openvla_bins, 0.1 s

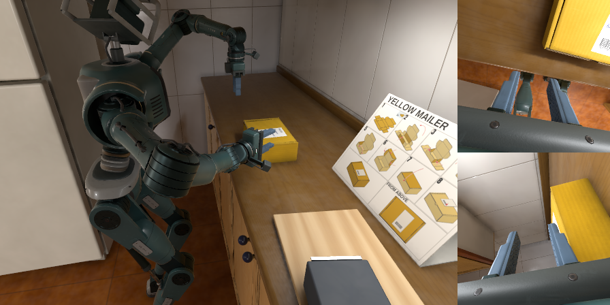R 138 -47 945, 68 -33 66, -2 89 46, 40. L 33 -253 1167, 3 87 48, 16 47 -87, 39. Base. Camera 552, -2 -87 -49

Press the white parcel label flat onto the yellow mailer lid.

done
